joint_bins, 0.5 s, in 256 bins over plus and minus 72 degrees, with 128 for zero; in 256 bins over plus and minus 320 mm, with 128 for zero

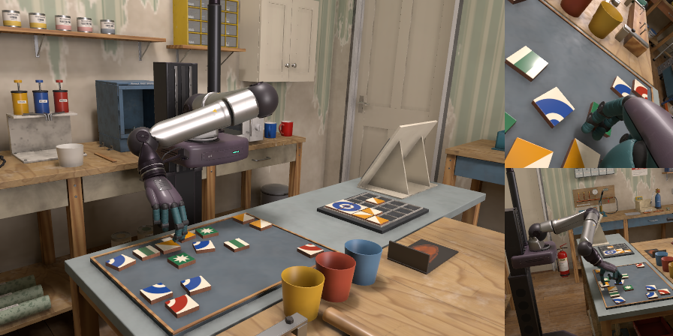R joints 6 79 -75 102 -61 -84 71, 428 -352 910, 1 0 -100, 100 -8 1, 55, tips 15 12 124, 24 81 125, 6 82 125, -10 41 66, -22 39 59. Torso joints 739. Base. Camera 1239 -850 1311, -71 66 -24, 68 73 3

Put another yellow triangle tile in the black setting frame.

129 128 128 127 128 128 128 145 128 128 128 128 128 128 128 128 128 128 128 128 128 128 128 128 128 128 128
